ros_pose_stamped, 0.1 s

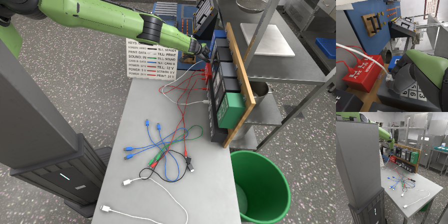R 181 -861 1027, -27 -68 -69, 93 -37 0, 2, tips 17 36 123, 17 61 125, 7 45 62, -10 43 56. Base. Camera -542 -355 1628, 57 -21 -79, -32 -95 2
pose: {position: {x: 0.1810, y: -0.8613, z: 1.0267}, orientation: {x: 0.761, y: 0.514, z: -0.329, w: 0.222}}
gripper: {position: 0.0022}
thumb: {thumb_x: 0.0170, thumb_y: 0.0357, thumb_z: 0.1234}
index: {index_x: 0.0167, index_y: 0.0605, index_z: 0.1251}
middle: {middle_x: 0.0067, middle_y: 0.0452, middle_z: 0.0622}
ring: {ring_x: -0.0099, ring_y: 0.0428, ring_z: 0.0558}
base: {forward: 0.0000, left: 0.0000, turn_left: 0.000}

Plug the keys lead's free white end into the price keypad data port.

pose: {position: {x: 0.1754, y: -0.8645, z: 1.0276}, orientation: {x: 0.761, y: 0.509, z: -0.335, w: 0.222}}
gripper: {position: 0.0000}
thumb: {thumb_x: 0.0202, thumb_y: 0.0691, thumb_z: 0.1066}
index: {index_x: 0.0224, index_y: 0.0254, index_z: 0.1060}
ring: {ring_x: -0.0099, ring_y: 0.0428, ring_z: 0.0557}
